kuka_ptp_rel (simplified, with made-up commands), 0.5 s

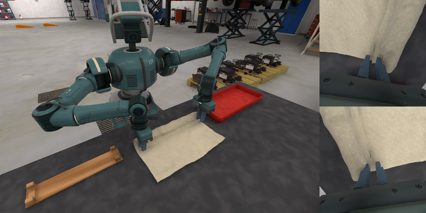R joints 86 44 -82 109 -90 96 -25, 431 -169 30, -1 1 -100, 100 -2 -1, 16. L joints 119 40 -123 109 -72 70 -30, 432 177 28, 0 -1 -100, -100 0 0, 16. Torso joints 245. Base. Camera 818 -335 525, -69 45 -57, 54 84 1

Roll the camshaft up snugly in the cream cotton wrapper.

R: PTP_REL {A1 2.81, A2 -1.00, A3 2.47, A4 5.14, A5 4.19, A6 3.24, A7 6.62}
L: PTP_REL {A1 3.87, A2 -0.52, A3 3.31, A4 5.14, A5 3.06, A6 2.78, A7 5.48}
L: GRIP(16.5)
